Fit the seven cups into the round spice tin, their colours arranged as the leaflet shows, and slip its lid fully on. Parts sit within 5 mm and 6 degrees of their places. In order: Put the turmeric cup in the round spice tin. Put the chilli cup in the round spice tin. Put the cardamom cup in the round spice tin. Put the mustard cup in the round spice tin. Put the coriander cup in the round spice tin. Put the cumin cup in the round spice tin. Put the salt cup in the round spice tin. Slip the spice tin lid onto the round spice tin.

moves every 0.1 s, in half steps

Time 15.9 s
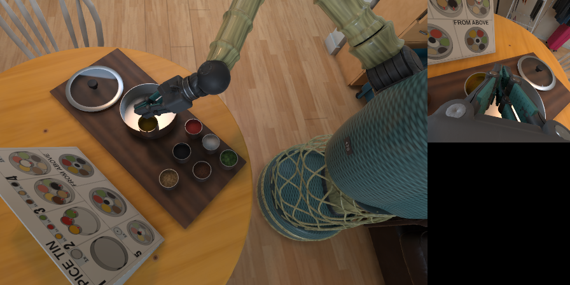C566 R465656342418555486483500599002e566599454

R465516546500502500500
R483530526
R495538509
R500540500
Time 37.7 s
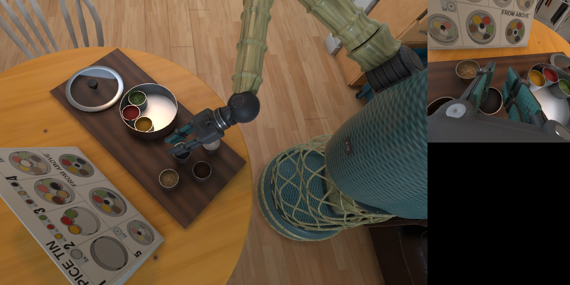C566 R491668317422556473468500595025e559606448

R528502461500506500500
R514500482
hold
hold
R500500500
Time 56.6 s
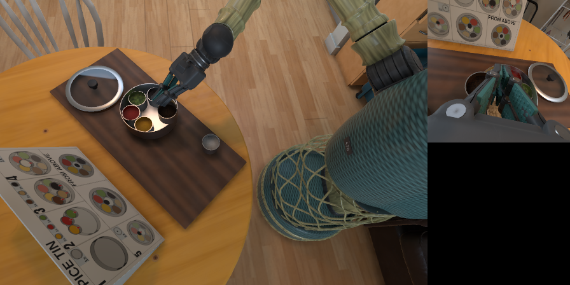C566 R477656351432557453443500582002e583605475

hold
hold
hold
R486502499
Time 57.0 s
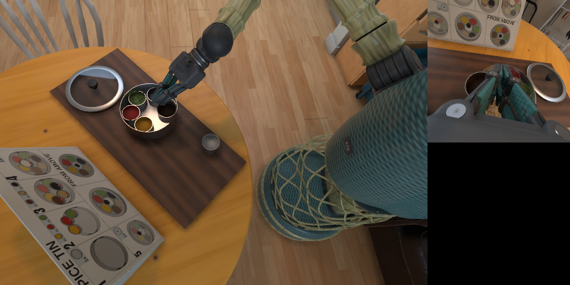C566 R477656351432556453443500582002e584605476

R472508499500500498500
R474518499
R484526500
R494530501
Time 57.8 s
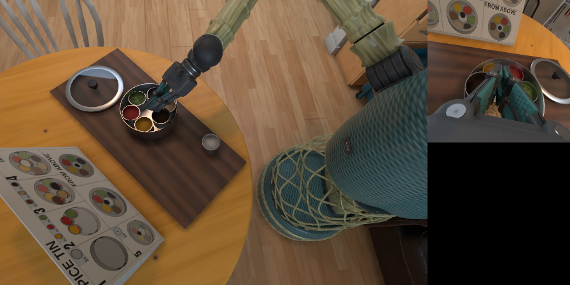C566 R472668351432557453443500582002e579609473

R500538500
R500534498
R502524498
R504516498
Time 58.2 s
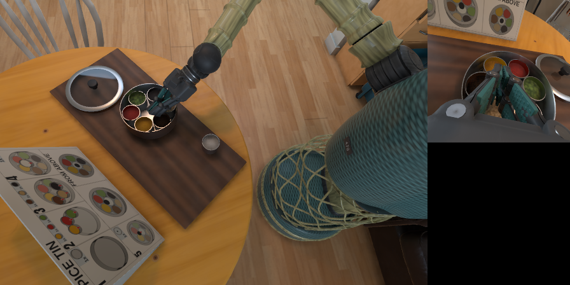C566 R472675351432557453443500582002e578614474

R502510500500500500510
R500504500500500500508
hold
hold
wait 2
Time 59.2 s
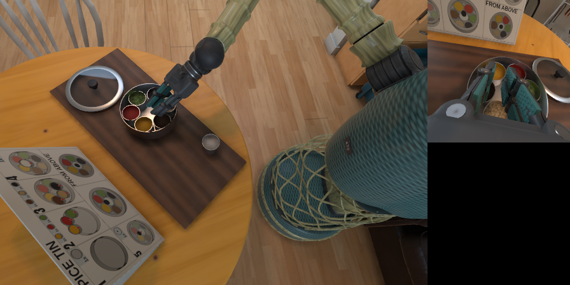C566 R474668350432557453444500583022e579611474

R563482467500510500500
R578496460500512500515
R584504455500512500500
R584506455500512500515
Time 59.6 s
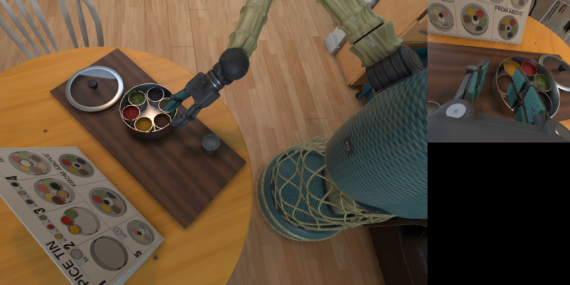C566 R490665342428557459451500587048e578611473

R584508455500514500500
R584506455500514500514
R580506457502512500500e466496465
R572506462502510498506
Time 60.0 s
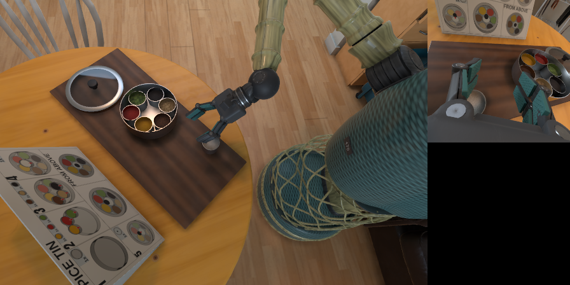C566 R509667333424556467460500592073e572610467

R553506470500508498500
R534504480
R515500490
hold
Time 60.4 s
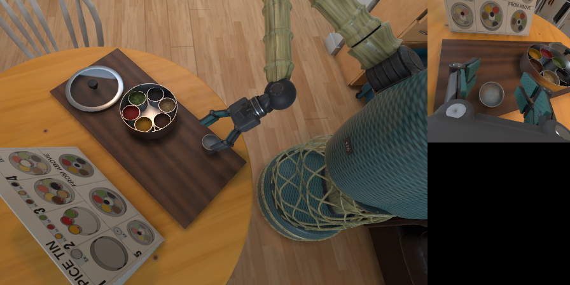C566 R517667328424557470463500593078e568609463

R500500498
hold
hold
hold
R500514500500502500493
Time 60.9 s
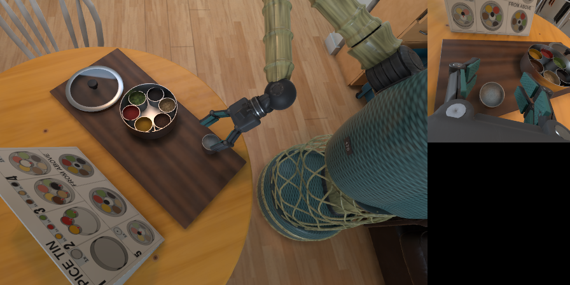C566 R517668328424557470463500593078e568609463

R500528500
R500530498
R502528498
R502524500
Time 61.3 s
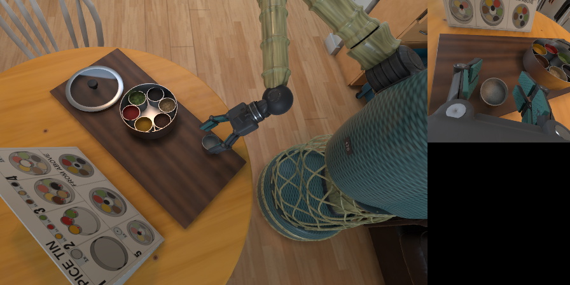C566 R517674328423557470464500593071e566613462

R500522500
R500514500
hold
hold
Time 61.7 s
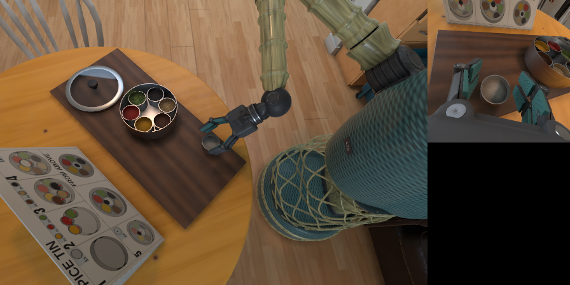C566 R517677328423557470464500593071e565615461

R500498500502500500482
hold
hold
hold
hold
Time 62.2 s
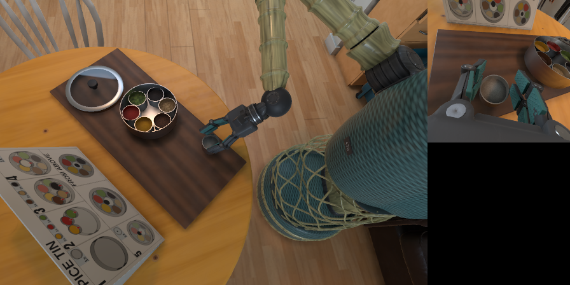C566 R517677328424557471464500593058e565614461

R500500500500500500494
hold
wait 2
R500470498
R500438500
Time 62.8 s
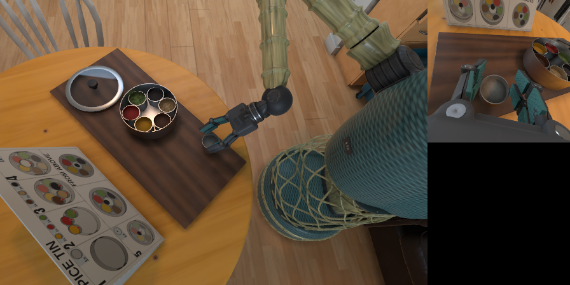C566 R517672328424557470464500593058e566613461

R496416502
R485412508
R458434521500502500500e526478519
R433462535500504500500e523500524
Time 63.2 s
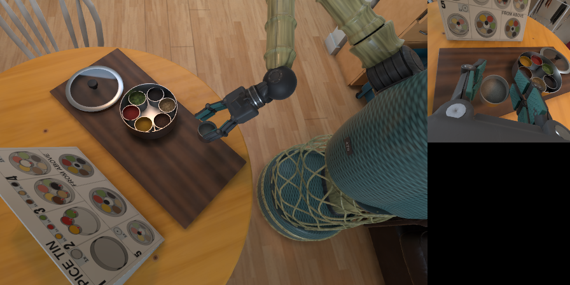C566 R511657331423558472465500594058e572603464

R416486545498506502500
R412496547498506502500
R416502547500506500500
R422504544500506500500
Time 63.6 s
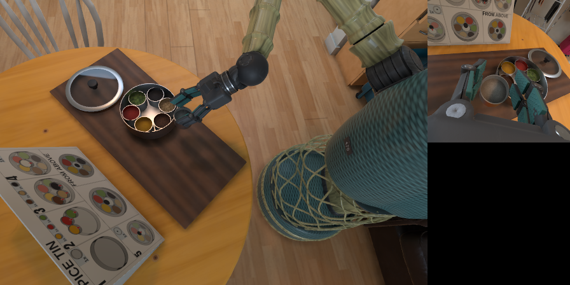C566 R491656342422558475469500595058e575606468

R441502532
R464500520500502502500
R483500510
hold
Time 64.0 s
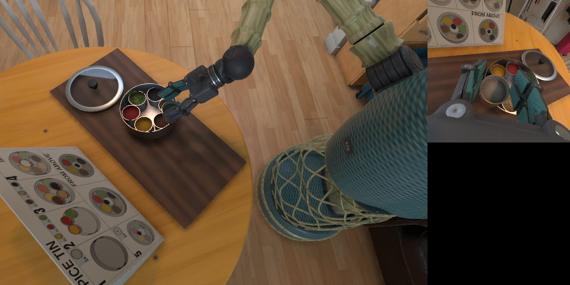C566 R484656346421557476470500596058e576607470

hold
hold
R473500513
R443500528
R422500540
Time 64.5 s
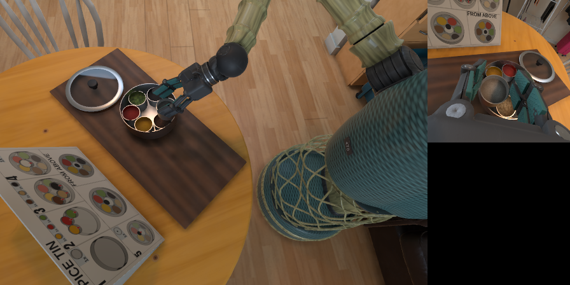C566 R480656348421557476471500596058e576607470

R420500541e496512500
R439512531e492518499
R466528518e492520499
R487532507e494516499
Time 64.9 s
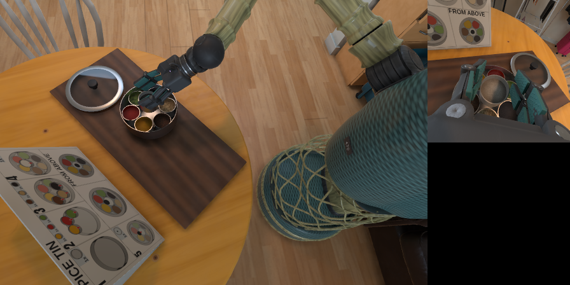C566 R465659356422557476470500595058e575610470

R498530502e494518499
R500528500
R500530500
R502536500
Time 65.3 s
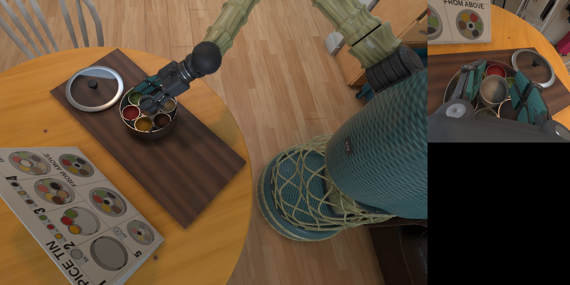C566 R464666356421557476470500596058e574614470

R502540498
R500534498
R500526500
R502516500
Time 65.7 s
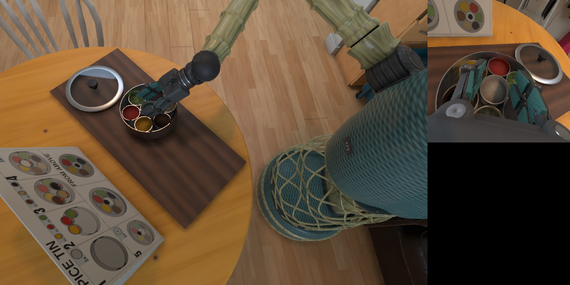C566 R464674356421557476470500596058e572618470

R502508500502500500510
R500504498502500500506
R500500498
hold
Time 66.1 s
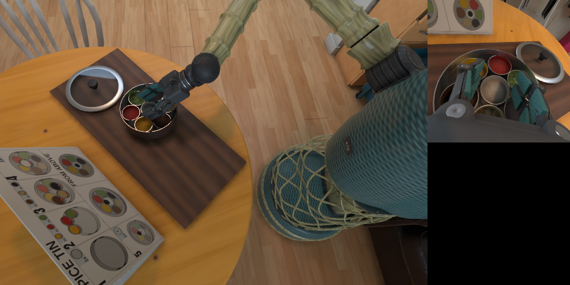C566 R464675356421557476470499596064e572618470

hold
hold
R500474500
R494450503500502500500
R477448510500504500500
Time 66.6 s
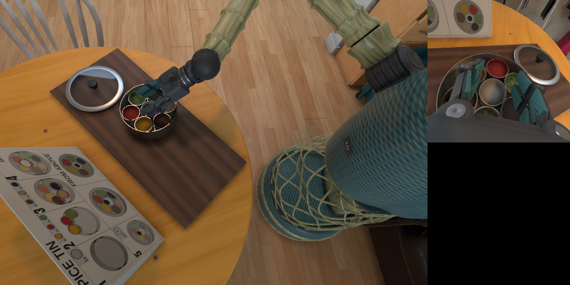C566 R464670357421557476471500596064e573615470

R458464521500506500497
R437484533498508502500
R424500540498510502500e485512488
R418508543500510502500e480516484
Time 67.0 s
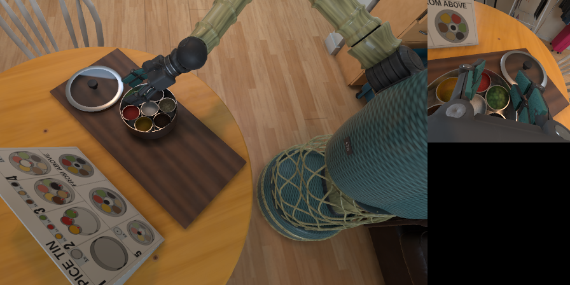C566 R453665362420556480476500597061e571614467

R416506543500510502496
R418504543500512504500
R418506543500512504500
R422508542500510502500
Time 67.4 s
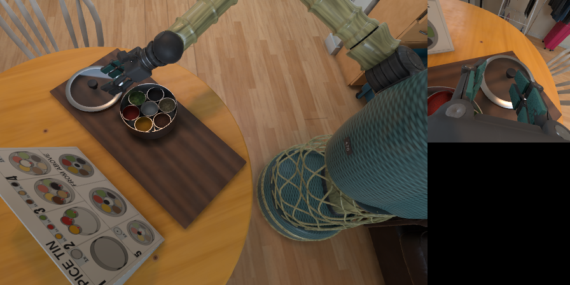C566 R435667372418555486484500599057e566616462

R431506535500508502497
R451504527500508504500
R469502515
R485502508
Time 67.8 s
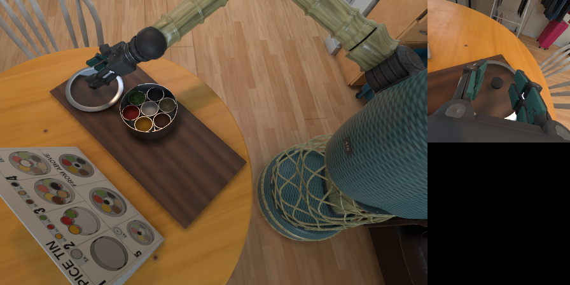C566 R421668379416554491489500599054e562617458

R496500502
hold
hold
R478510498
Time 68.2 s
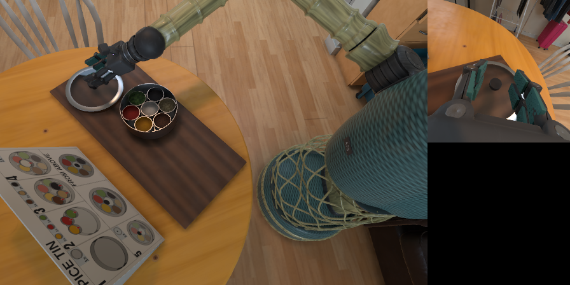C566 R420668380416554491490500599054e562617458

R458522498500500500495
R462534498
R480538500500502500494
R492538501
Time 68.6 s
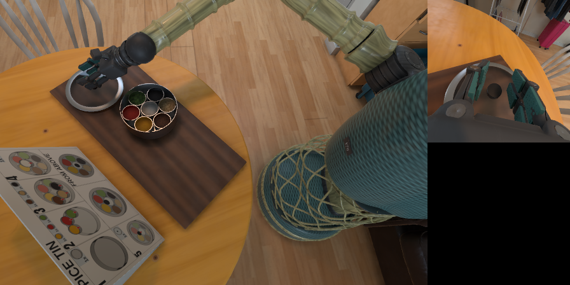C566 R413675380416554492490500600046e557621453

R498536498
R500522498e500518504
hold
hold
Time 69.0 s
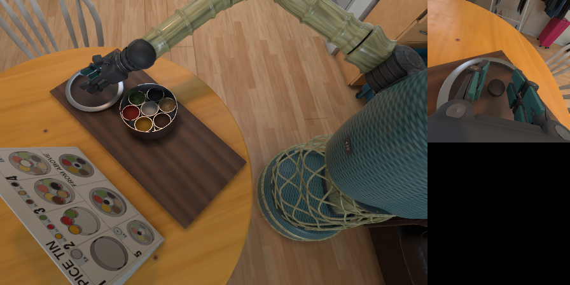C566 R413680380416554492490500600046e557624452

R502500498500500500474
hold
hold
R500498500
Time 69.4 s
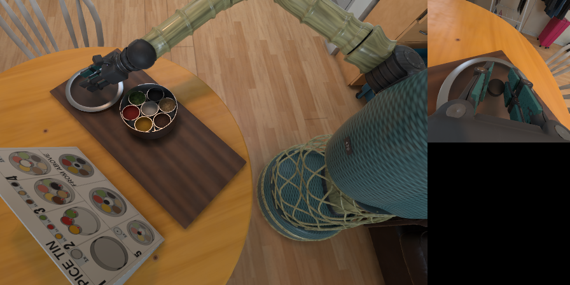C566 R413680380416554492490500600031e557624452

hold
hold
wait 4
R500470500
R500440500
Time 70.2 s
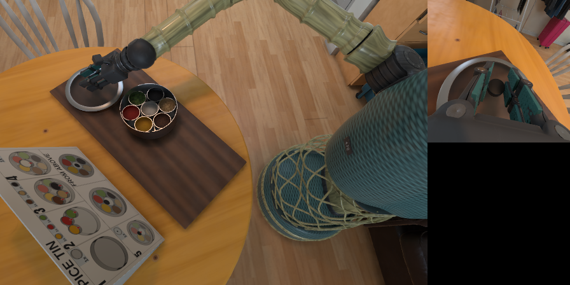C566 R412678380416554492490500600030e557623453

R502414498
R506410495
R519424490
R539446484
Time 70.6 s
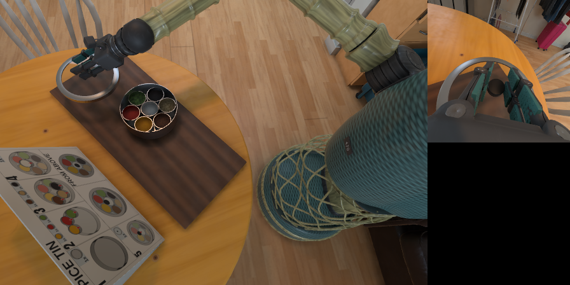C566 R414660379416554492490500600030e559614453

R562474473
R579492466500498500500e525496531
R587502463
R589504462
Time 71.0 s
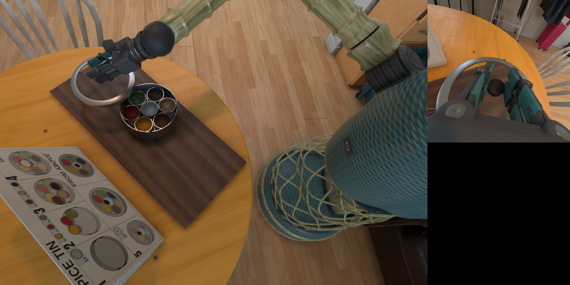C566 R428657373416554492490500599030e565612459

R588502461
R586504461
R585504463
R575504466
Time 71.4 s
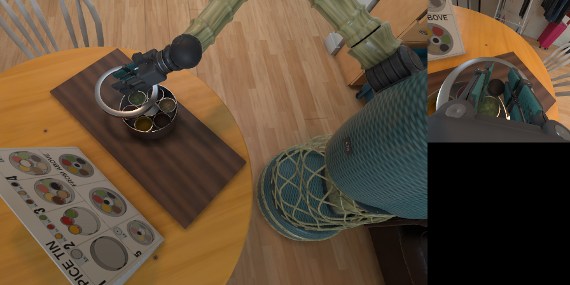C566 R449658364416554491490500599030e569610464

R556502474
R535502484
R517502492
R506500497
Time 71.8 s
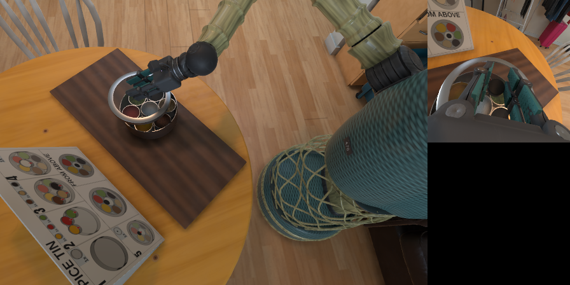C566 R458659360416554491490500599030e570609465

hold
hold
R517504488e498510502
R532510477
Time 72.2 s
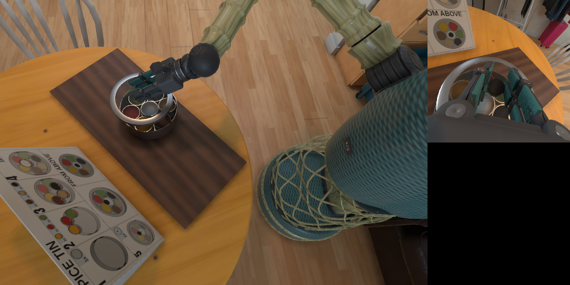C566 R461660359416554491490500599030e570610465

R528518479
R519522486
R509522493
R504518498
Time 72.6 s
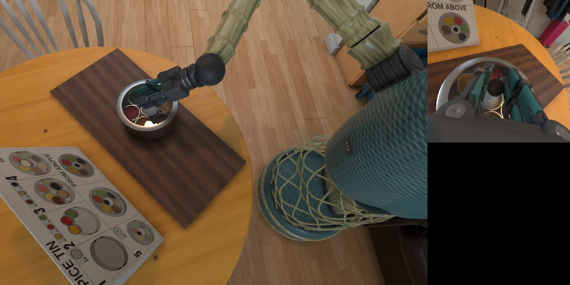C566 R464665356416554491490500599030e569612465

R502516498
R500516498
R500514500
R500510500
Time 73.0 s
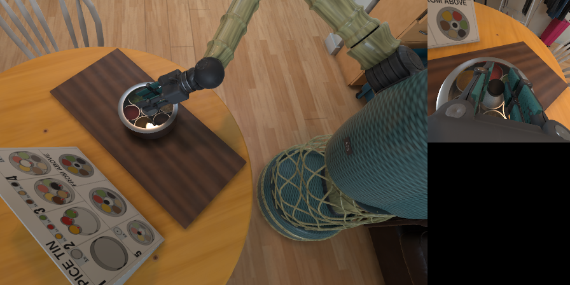C566 R464668356416554491490500599030e568614464

hold
hold
R500504500500500500515
hold
hold
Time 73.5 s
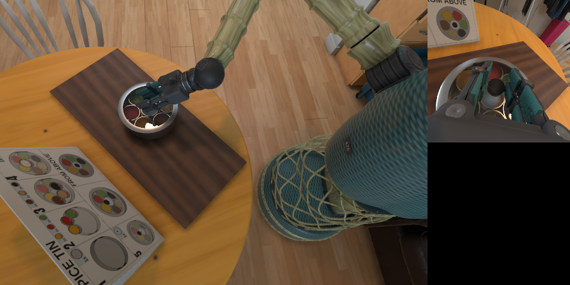C566 R464668356416554491490500599044e568614465

hold
R502486498500498500518
R504464500
R516446502500500500521
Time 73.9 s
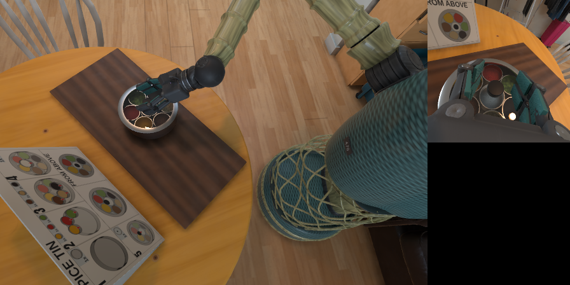C566 R464665356416554491489500599064e569613465

R538438502
R557436504500500500518
R565436507
R561444508500500500511
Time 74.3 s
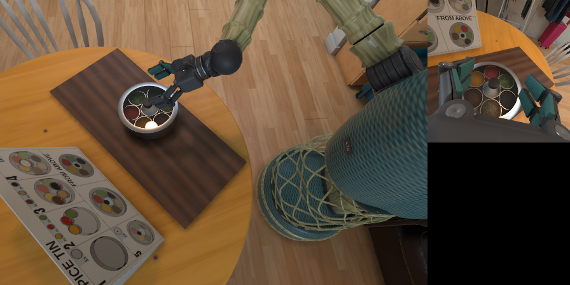C566 R475651358416554490489500599093e576606470

R549456505
R530472503
hold
hold
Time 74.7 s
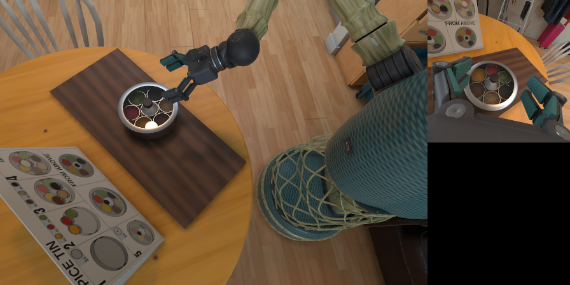C566 R483645358416554490489500599100e581602472

R500500498
hold
hold
hold
R500502498
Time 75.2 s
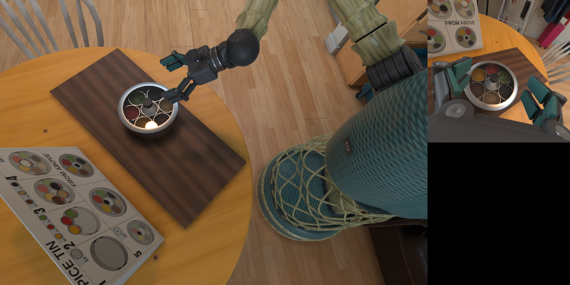C566 R482645358416554491489500599100e581602472

hold
hold
hold
hold
